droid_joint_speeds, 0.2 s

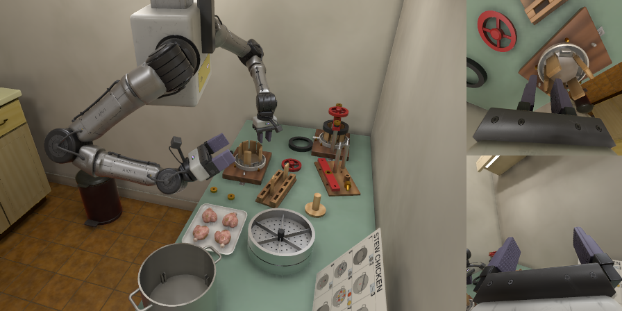R joints -59 10 25 139 -8 44 35, 199 -324 1256, 82 28 49, 28 -96 9, 94. L joints 44 54 -94 123 43 -73 13, 299 228 978, 1 0 -100, -90 -43 -1, 27. Torso joints 666. Base. Camera 308 -1129 1757, -9 84 -54, 99 11 0

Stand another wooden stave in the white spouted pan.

[0.00, 0.00, 0.00, 0.00, 0.00, 0.00, 0.00, 0.00, 0.23, -0.25, -0.05, -0.13, 0.18, -0.09, -0.63, 0.71, 0.000, 0.000, 0.000, 0.00]
